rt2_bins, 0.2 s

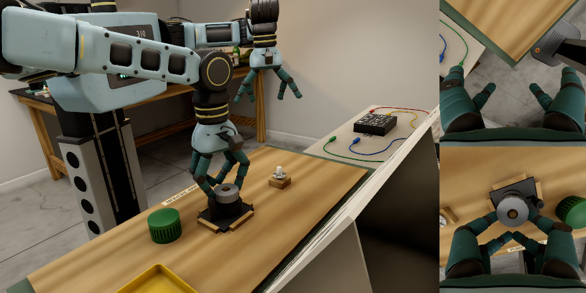R 441 -169 62, 0 0 -100, -56 -83 0, 39, tips 18 -28 130, 19 28 131, -19 6 125, -19 -7 125. L 428 154 158, 0 -1 -100, -91 -42 0, 112, tips 19 83 123, 19 -82 123, -19 -39 131, -19 38 131. Base. Camera 702 -604 346, -47 80 -37, 88 46 -10

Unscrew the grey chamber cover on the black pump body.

0 128 128 127 128 128 128 198 128 122 130 128 139 132 128 130 129 128 126 129 128 128 128 128 128 128 0 128 128 128 128 128 128 128 128 128 128 128 128 128 128 128
